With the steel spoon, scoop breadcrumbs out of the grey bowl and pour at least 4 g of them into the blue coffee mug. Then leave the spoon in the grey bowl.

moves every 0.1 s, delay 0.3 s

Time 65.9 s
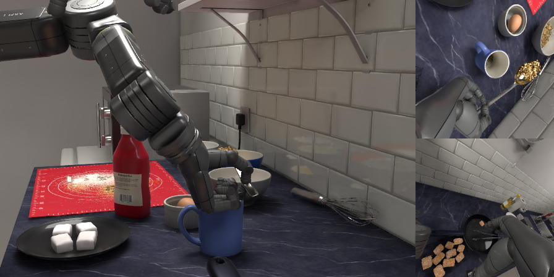C509 R479484364500600500594500466096t515488623i521606624m504606625r487607622l472604602e398458322 L519546420594520528527406477000t518460605i519448609m506455563r490457556l478458551e450483460

L495501488500502500500e500501489
Le500499493
L498499498
hold
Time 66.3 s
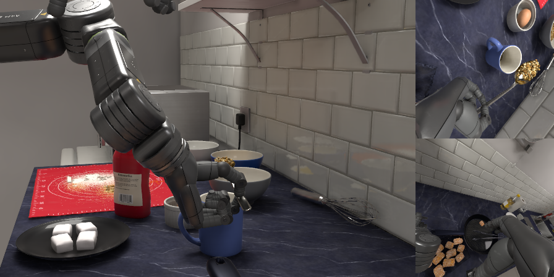C509 R479483364500600500594500466096t515488623i521606624m504606625r487607622l472604602e398458322 L516547412595520524526406476000t518460605i519449608m506455563r490457556l478458551e450484455

hold
hold
hold
hold
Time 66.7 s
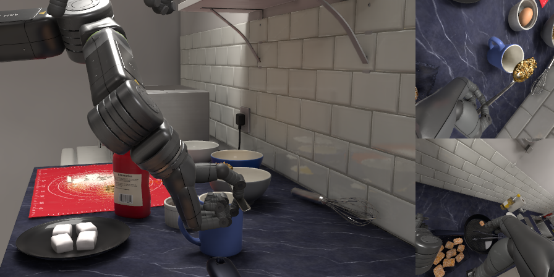C509 R479484364500600500594500466096t515488623i521606624m504606625r487607622l472604602e398458322 L516547412595520524526406476000t519460605i519449608m506455563r490457556l478458551e450484455

L499499501
hold
hold
hold
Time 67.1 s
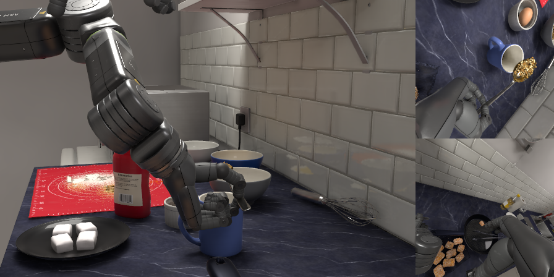C509 R479484364500600500594500466096t515488623i521606624m504606625r487607622l472604602e398458322 L516547412595520524526406476000t519460605i519449608m506455563r490457556l478458551e450484455

hold
hold
Lt501484489
hold
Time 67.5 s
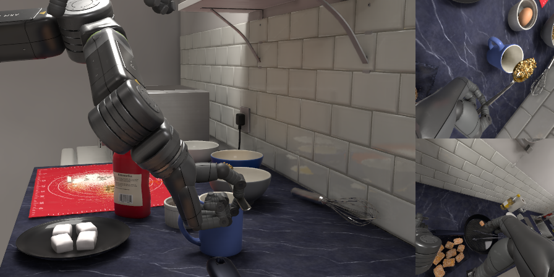C509 R479484364500600500594500466096t515488623i521606624m504606625r487607622l472604602e398458322 L516548412595520524526406476000t519460605i519449608m506455563r490457556l478458551e450484455

hold
hold
hold
Lt502484489i503515490
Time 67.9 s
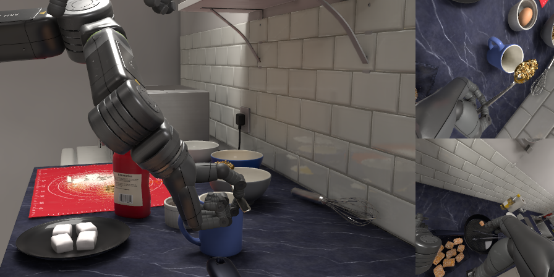C509 R479484364500600500594500466096t515488623i521606624m504606625r487607622l472604602e398458322 L516548412595520524526406476000t518460605i519449608m506455563r490457556l478458551e450484455

hold
hold
hold
hold
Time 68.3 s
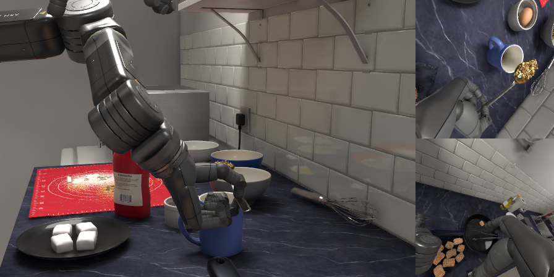C509 R479484364500600500594500466096t515488623i521606624m504606625r487607622l472604602e398458322 L516548412595520524526406476000t518461605i519449608m506455563r490457556l478458551e450484455

hold
hold
hold
L499498500498500500500
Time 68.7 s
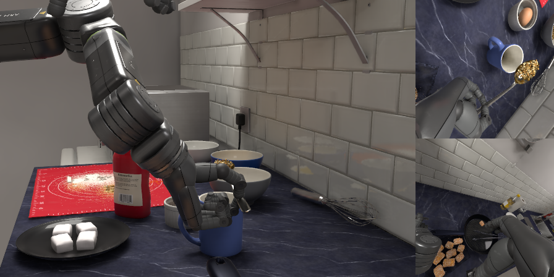C509 R479484364500600500594500466096t515488623i521606624m504606625r487607622l472604602e398458322 L516548412595520524526406476000t518461605i519449608m506455563r490457556l478458551e450484455

L498497499495500501500
L498494499491500502500
L498492499487501503500
L499491500483501504500
L499491501480501504500
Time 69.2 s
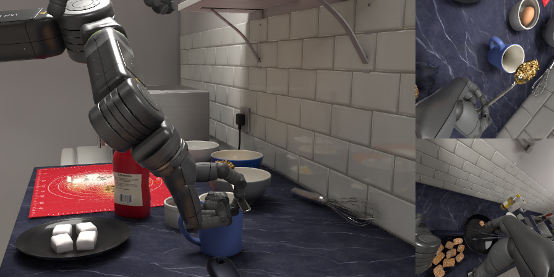C509 R479484364500600500594500466096t515488623i521606624m504606625r487607622l472604602e398458322 L516547412595523522527405482000t518461605i519449608m506455563r490457556l478458551e450483458

L499490502480501504500
L499489503480501503500
L499488505480501502500
L499487507480500500500
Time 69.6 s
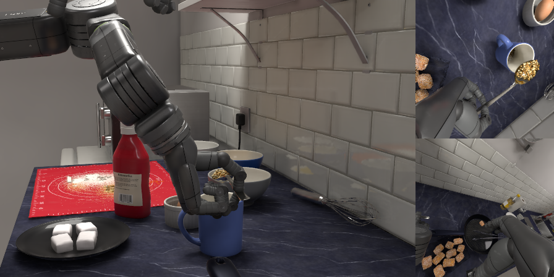C509 R479484364500600500594500466096t515488623i521606624m504606625r487607622l472604602e398458322 L516545412594531515531405503000t518461605i519449608m506455563r490457556l478458551e450482470

L499485508480500499500e491499534
L498484509480499497500e490501533
L498482511480499496500
L497484513480498496500
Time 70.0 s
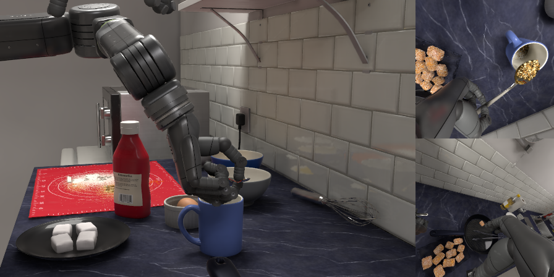C509 R479484364500600500594500466096t515488623i521606624m504606625r487607622l472604602e398458322 L516541414593536506533410529000t518461605i519449608m506455563r490457556l478458551e447483483

L498484515480498496500
L497486516480498495500
L497487516480498495500t502484490
L497488517480498495500
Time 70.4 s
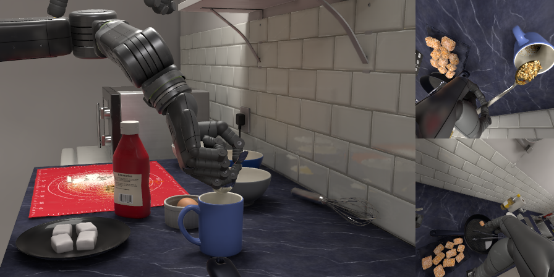C509 R479484364500600500594500466096t515488623i521606624m504606625r487607622l472604602e398458322 L516533419595531497527422556000t518461605i519449608m506455563r490457556l478458551e441485498

L496488518481497495500
L495489519481497495500
L494489520481497494500
L494490521481497494500
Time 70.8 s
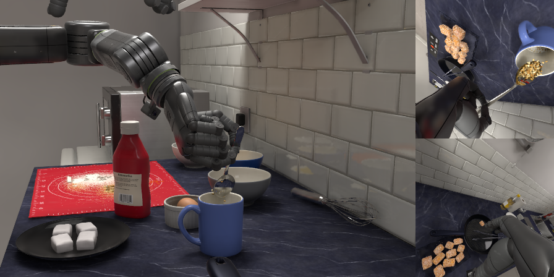C509 R479484364500600500594500466096t515488623i521606624m504606625r487607622l472604602e398458322 L515529425597524493521437574000t518461605i519449608m506455563r490457556l478458551e433489510

L494492521481497494500
L494494520482497495500
L495495516486498496500
L496494510490499497500
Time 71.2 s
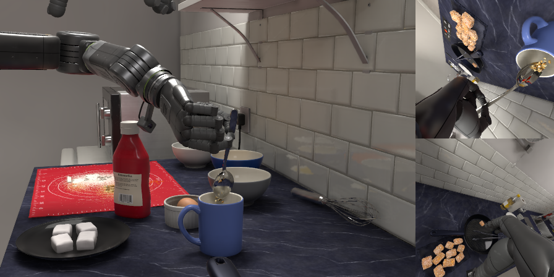C509 R479484364500600500594500466096t515488623i521606624m504606625r487607622l472604602e398458322 L514525433599515492513457589000t518461605i519449608m506455563r490457556l478458551e424495520

L499492502497499498500
L501490494504499501500
L503487486511500503500
L504486482515500505500
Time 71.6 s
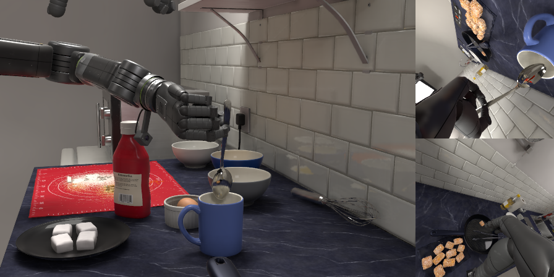C509 R479484364500600500594500466096t515488623i521606624m504606625r487607622l472604602e398458322 L512523439599509493509473596000t518461605i520449608m506455563r490457556l478458551e419499524

L506488484518500506500
Re500500501 L507491491518499506500e519477482
L510495505516498505500
L512498519514496505500
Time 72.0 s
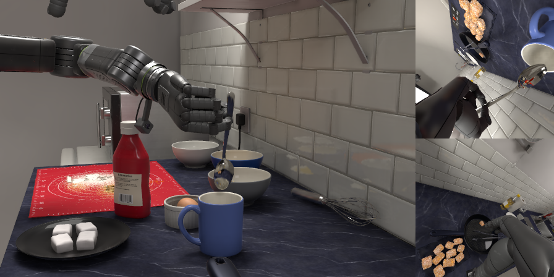C509 R479484364500600500594500466096t515488623i521606624m504606625r487607622l472604602e398458322 L515519433599515495511457590000t518461605i520449608m506455563r490457556l478458551e426492519

L514502533511495504500
L515503541508495503500
L516503547506495503500
L515502548505494502500
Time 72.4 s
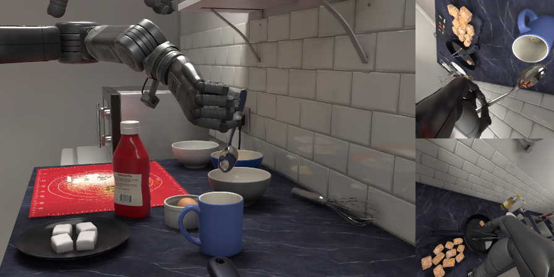C509 R479484364500600500594500466096t515488623i521606624m504606625r487607622l472604602e398458322 L520519440597522503511441580000t518461605i520449608m506455563r490457556l478458551e428486516

L515502549505494502500
L515502548504494502500
L515502548504495502500t503484490i503515489e493500506
L514505546503495501500e494499505
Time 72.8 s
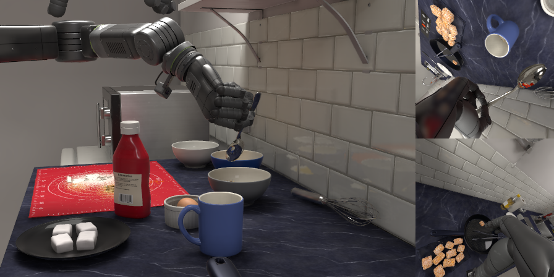C509 R479484364500600500594500466096t515488623i521606624m504606625r487607622l472604602e398458322 L525520457596525511508436577000t518461605i520449608m506455563r490457556l478458551e424487520

L512509541503495501500
L510514536503496501500
L507518528502497501500
L505519522502497500500
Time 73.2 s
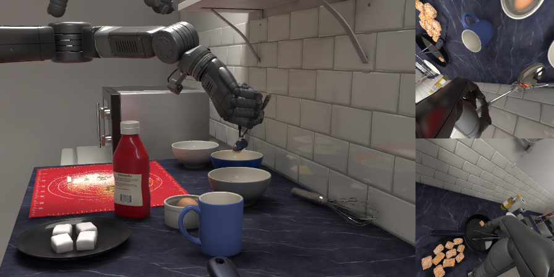C509 R479484364500600500594500466096t515488623i521606624m504606625r487607622l472604602e398458321 L532523478594526520503432574000t518461605i519449608m506455563r490457556l478458551e422487522

L503515514501498500500
L501509510
L500503504
hold
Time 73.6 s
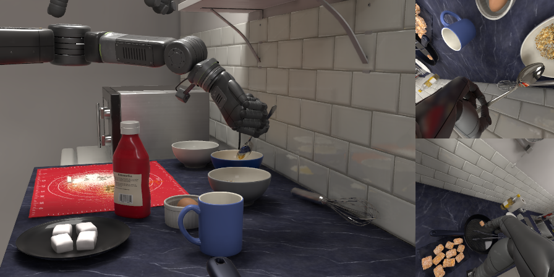C509 R479484364500600500594500466096t515488623i521606624m504606625r487607622l472604602e398458321 L535530488593526524501431572000t518461605i519449608m506455563r490457556l478458551e422489522

hold
hold
hold
hold
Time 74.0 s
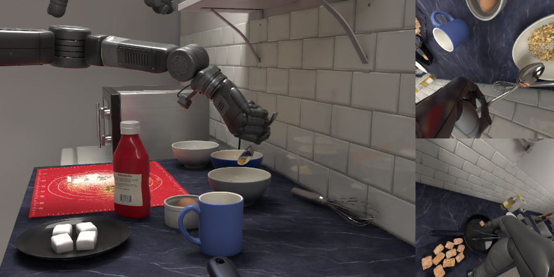C509 R479484364500600500594500466096t515488623i521606624m504606625r487607622l472604602e398458321 L536532489593527524501431572000t518461605i519449608m506455563r490457556l478458551e422489522

hold
L498498498
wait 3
L499501500500500501500
L499505500499500501500
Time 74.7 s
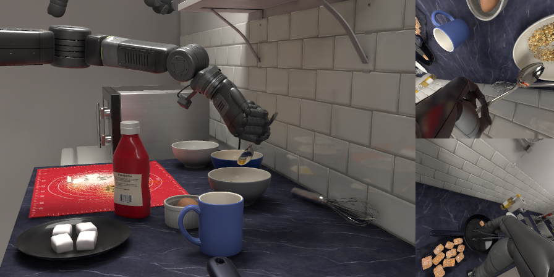C509 R479484364500600500594500466096t515488623i521606624m504606625r487607622l472604602e398458321 L536532489593527524501431572000t518461605i519449608m506455563r490457556l478458551e422489522

L500513501498500502500
L501518502498500503500
L501522502498500504500
L501524502497500505500
L501524502498500505500
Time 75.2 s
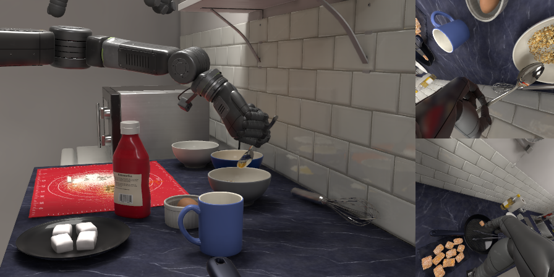C509 R479484364500600500594500466096t515488623i521606624m504606625r487607622l472604602e398458321 L536537490593530523503432574000t518461605i519449607m506455563r490457556l478458551e423490522

L501522502499501504500
L499519501500501504500
L498517502502501504500e505502494
L497515501503501504500
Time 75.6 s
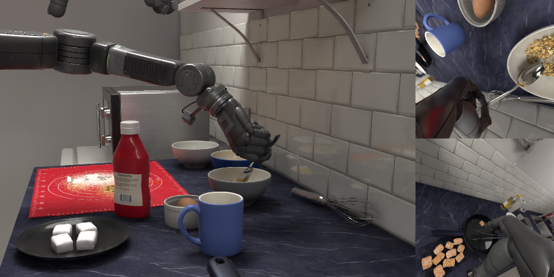C509 R479484364500600500594500466096t515488623i521606624m504606625r487607622l472604602e398458321 L537546491591536522507435575000t518461605i519449607m506455563r490457556l478458551e426493519

L497513501504502504500
L497511501505501504500
L497509501506501504500
L497508501506500504500
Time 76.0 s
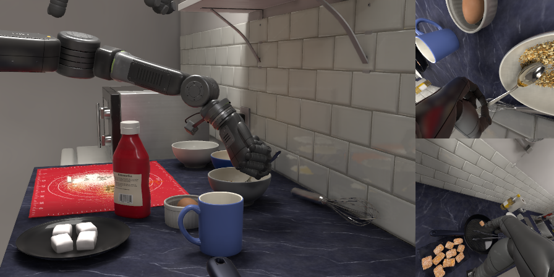C509 R479484364500600500594500466096t515488623i521606624m504606625r487607622l472604602e398458321 L537554491589540522512434574000t518461605i519449607m506455563r490457556l478458551e428494517

L497506502505500504500
L498504501504500503500
L498501500503500502500
hold
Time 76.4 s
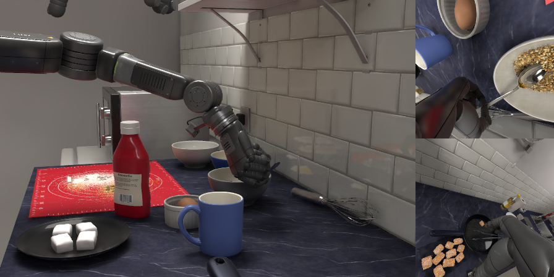C509 R479484364500600500594500466096t515488623i521606624m504606625r487607622l472604602e398458321 L536558492587543524516429568000t518461605i519449607m506455563r490457556l478458551e430494515

hold
L498499499
hold
hold
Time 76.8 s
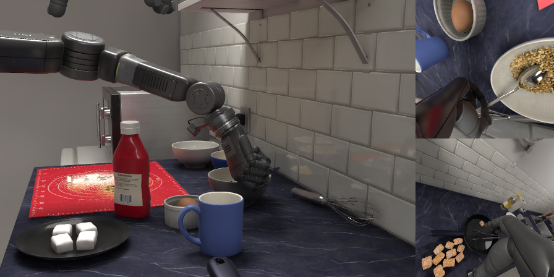C509 R479484364500600500594500466096t515488623i521606624m504606625r487607622l472604602e398458321 L536559493586545525518427566000t518461605i519449607m506455563r490457556l478458551e430494514

hold
hold
hold
hold
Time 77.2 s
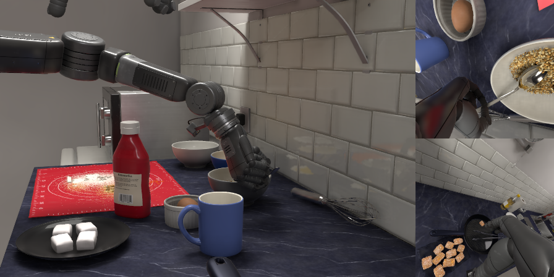C509 R479484364500600500594500466096t515488623i521606624m504606625r487607622l472604602e398458321 L536560493586545525518427566000t518461605i519449607m506455563r490457556l478458551e430494514

hold
hold
hold
hold
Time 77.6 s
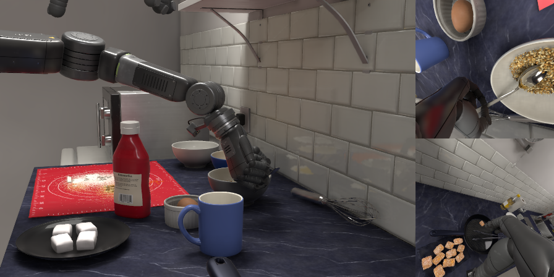C509 R479484364500600500594500466096t515488623i521606624m504606625r487607622l472604602e398458321 L536560493586545525518427566000t518461605i519449607m506455563r490457556l478458551e430494514

hold
Lt503488494i502511493
Lt501497498i501504498
Lt500501500i500499500
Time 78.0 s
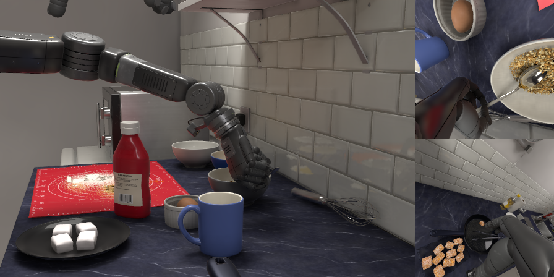C509 R479484364500600500594500466096t515488623i521606624m504606625r487607622l472604602e398458321 L536560493586545525518427566000t518461605i519449607m506455563r490457556l478458551e430494514

Lt500501499
Lt500501499i500498500
Lt500502500i500498500
Lt500506502i499492500m500501502r500501502l500501501
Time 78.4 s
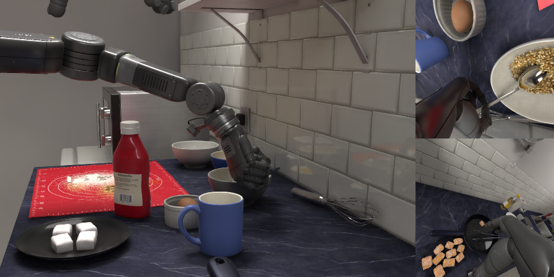C509 R479484364500600500594500466096t515488623i521606624m504606625r487607622l472604602e398458321 L536560493586545525518427566000t518463606i520448608m506455563r490457556l478458551e430494514

Lt500512501i498486499m500501506r500502504
Lt499517500i497483499r500503505l501502505
Lt497517502i497483500m500500506r500501506l500500504
Lt497514509i497483507m500500506l500501503
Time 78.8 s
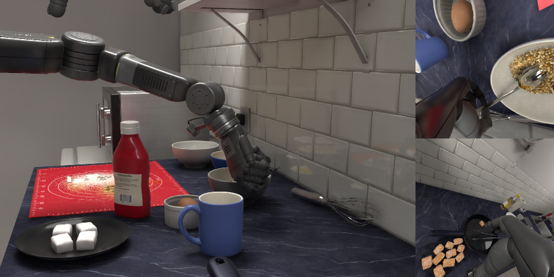C509 R479484364500600500594500466096t515488623i521606624m504606625r487607622l472604602e398458321 L536560493586545525518427566003t518467607i519442608m506456564r490458557l478459552e430494514

Lt499513515i499483516r500500504l500500502
Lt501517515i500486516
Lt502520508i500484509m500500501r500500502l501500502
Lt501516502i500486502
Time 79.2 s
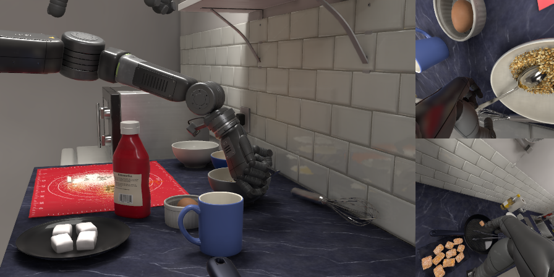C509 R479484364500600500594500466096t515488623i521606624m504606625r487607622l472604602e398458321 L536560493586545525518427566038t515489616i515416616m506456573r490459564l478460557e430494514

Lt499509499i500489499l500500502
Lt498505499
Lt499502499i500498499
hold
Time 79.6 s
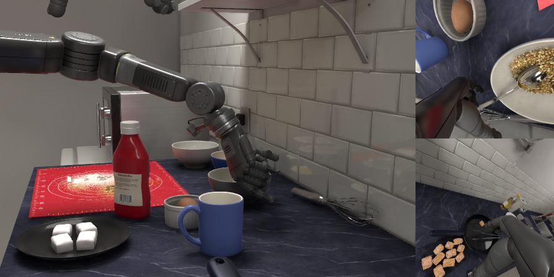C509 R479484364500600500594500466096t515488623i521606624m504606625r487607622l472604602e398458321 L536560493586545525518427566067t516509624i515398625m506456574r490460566l479461558e430494514

L498498499
Li500497499
L497498499
hold
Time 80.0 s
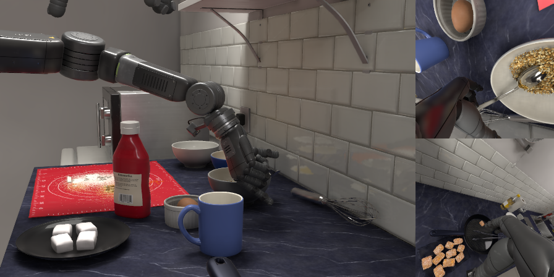C509 R479484364500600500594500466096t515488623i521606624m504606625r487607622l472604602e398458321 L536560493586545525518427566070t515512623i515398625m506456574r490459566l478460559e430494514

L497498499
L496498498
L493498497
L489498496
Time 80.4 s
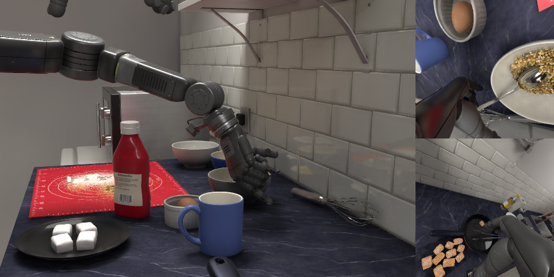C509 R479484364500600500594500466096t515488623i521606624m504606625r487607622l472604602e398458321 L536560493586545525518427566071t515512623i515396624m506456574r490459566l478460559e430494514

L485498496
L481496495
L480490494
L479483494
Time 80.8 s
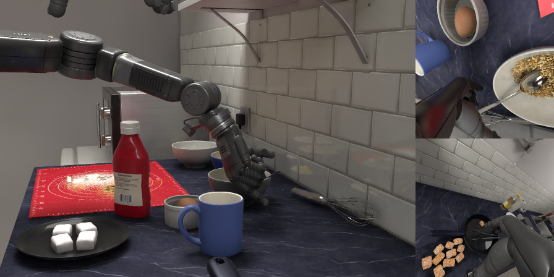C509 R479484364500600500594500466096t515488623i521606624m504606625r487607622l472604602e398458321 L532560492586545525518427566071t515512623i515396624m506456574r490459566l478460559e428494517

L480475493
L480468493
L481462494
L482459495
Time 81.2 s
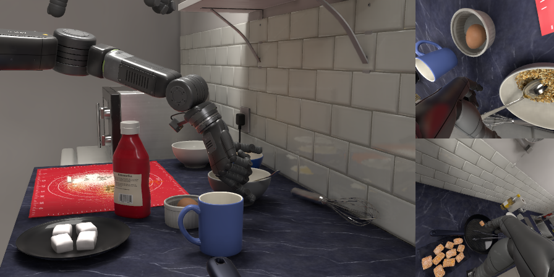C509 R479484364500600500594500466096t515488623i521606624m504606625r487607622l472604602e398458321 L524553489586544525518427566071t515512623i515396624m506456574r490459566l478460559e422491522

L483459495
L484461495e489492507
L488470496e493493504
L492480497
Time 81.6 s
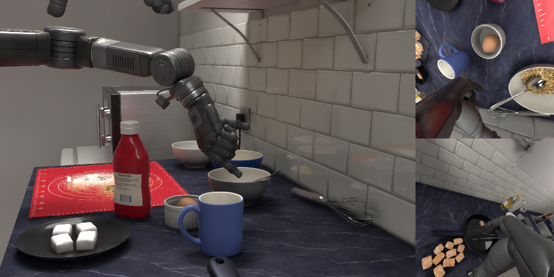C509 R479484364500600500594500466096t515488623i521606624m504606625r487607622l472604602e398458321 L518539487586544525518427566071t515512623i515396624m506456574r490459566l478460559e416489527

L495491498
hold
L499498499
hold
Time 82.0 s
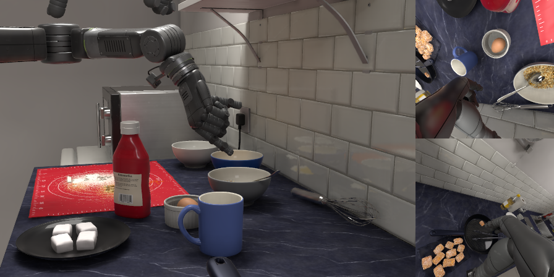C509 R479484364500600500594500466096t515488623i521606624m504606625r487607622l472604602e398458322 L514531486586545525518427566071t515512623i515396624m506456574r490459566l478460559e414487528

hold
hold
hold
hold
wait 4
